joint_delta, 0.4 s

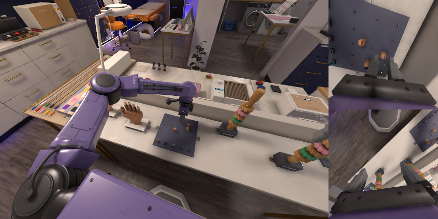R joints 168 69 57 117 66 155 -167, 320 -300 395, 0 0 -100, 50 87 0, 94. L joints 100 20 68 82 -52 -88 1, 544 62 64, -1 0 -100, 99 13 -1, 27. Torso joints 686. Base. Camera 123 26 618, 61 22 -76, 34 -94 0

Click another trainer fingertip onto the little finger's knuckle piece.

L492499497500485513493500 B500500500
